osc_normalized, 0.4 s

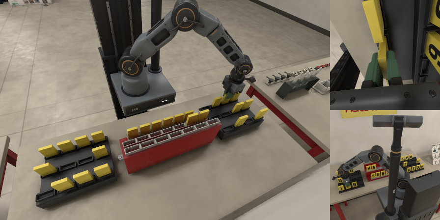R 323 432 78, 0 1 -100, 100 -4 0, 11. Base. Camera 730 -173 658, -57 32 -76, 42 91 6

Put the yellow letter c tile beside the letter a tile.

[0.020, -0.067, 0.437, 0.000, 0.000, 0.000, 1.00, 0.000, 0.000, 0.000]
